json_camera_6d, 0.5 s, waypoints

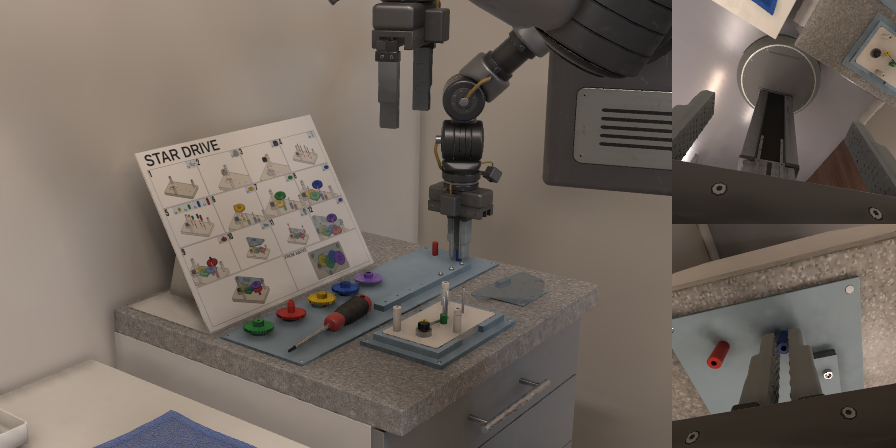R 227 49 1833, 1 96 28, 78 17 -60, 10. L 81 -133 1140, 0 96 29, 37 -27 89, 110. Camera 593, 0 -96 -29
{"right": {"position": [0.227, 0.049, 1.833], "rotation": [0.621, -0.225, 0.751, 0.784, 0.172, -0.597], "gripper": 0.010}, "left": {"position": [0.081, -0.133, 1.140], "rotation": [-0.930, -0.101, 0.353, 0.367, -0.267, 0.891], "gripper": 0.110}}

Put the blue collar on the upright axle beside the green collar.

{"right": {"position": [0.220, 0.023, 1.792], "rotation": [0.621, -0.225, 0.751, 0.784, 0.172, -0.597], "gripper": 0.000}, "left": {"position": [0.081, -0.133, 1.140], "rotation": [-0.930, -0.101, 0.352, 0.366, -0.268, 0.891], "gripper": 0.110}}
